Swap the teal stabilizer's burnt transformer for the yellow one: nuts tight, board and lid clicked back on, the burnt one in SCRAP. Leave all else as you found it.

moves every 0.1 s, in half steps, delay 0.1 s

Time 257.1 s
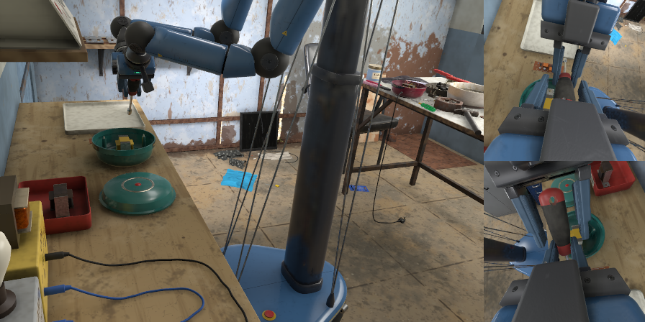C525 R430599557527570434407503465027e493558608 L430593556475573564593500537060e525556514

L522448450
R498502507503500500500 L525458448500500500534
R485518542514500505500 L530490441
R470536579526498510500 L534522433503500500500
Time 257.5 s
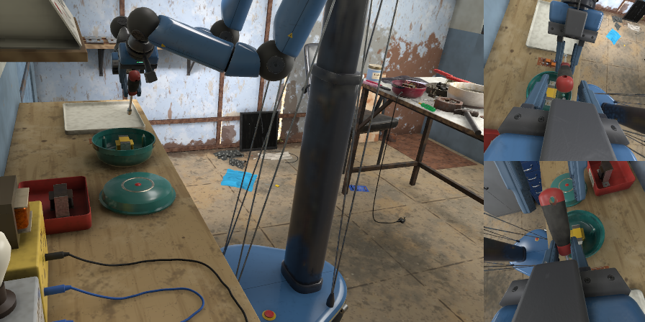C525 R430599558527570434407503465027e493558608 L435584546475573564593500537060e528557511

R464542594531496514500 L537540431
R461542596531498514500 L540548431
R461542596531498514500 L543552429500500500500
R462544598531498514500 L542550427501500502500
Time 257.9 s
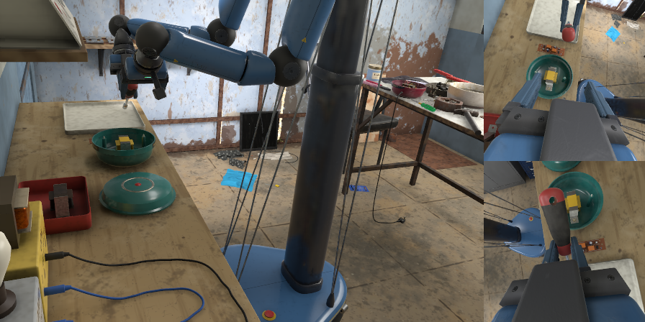C525 R422608577521584451407502464027e490558610 L443591530474572565593500537094e536559508

R461542596531498514500 L541548428
R461540596534498514500 L541550428500500500500
R459540597534496514500 L541550428502500499500
R459540597531496514500 L537546433
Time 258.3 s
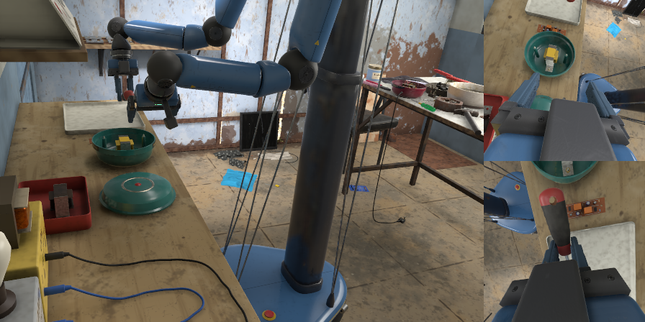C525 R414618598513595472407501463027e486556613 L452602514474571565593500537094e542560506

R461542596531498514500 L522528460500500500500
R464546591531498514500 L509508488
R475562562522498508500
R488578530511500504500
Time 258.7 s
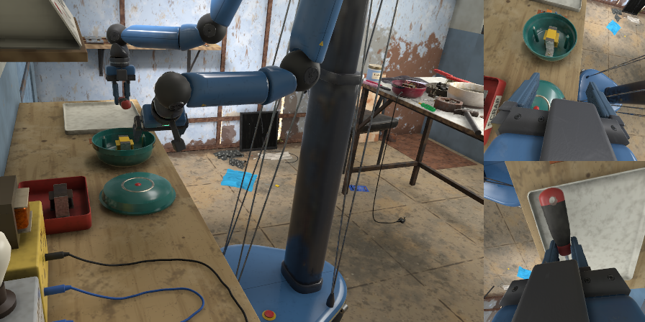C525 R405628619504600495408501461027e482555615 L457609504474570566593500537094e543560504

R495564509
R498540501
R500518500
hold
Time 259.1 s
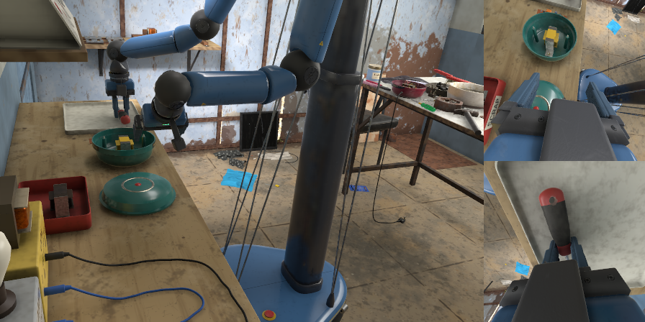C525 R404641623502600499408502461027e476552616 L457609505474571566593499537094e543560504

hold
L500500500
R500498500500500500524
hold
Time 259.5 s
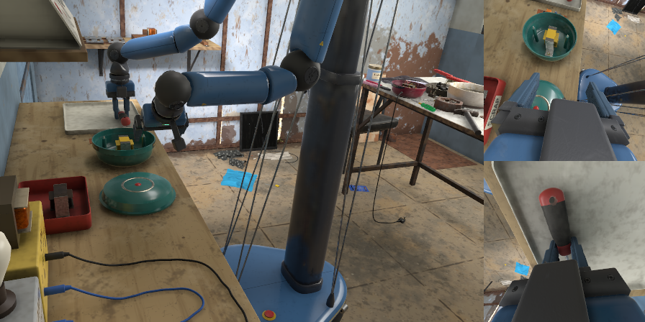C525 R404642623502600499408501461027e476552616 L457609505474571566593500537094e543560504

hold
hold
hold
hold
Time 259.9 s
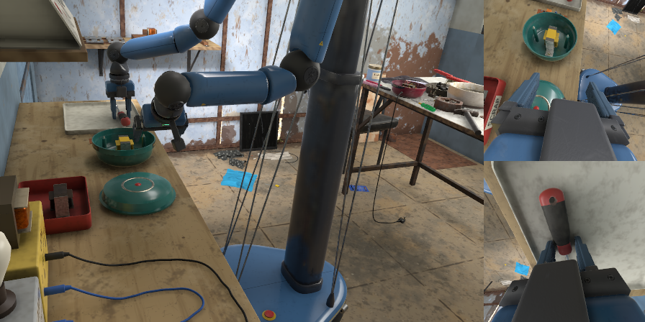C525 R404642623502600500408501461048e476552616 L457609505474571566593499537094e543560504

hold
hold
R500460497
R501426492500504500509
R506434468500526500500
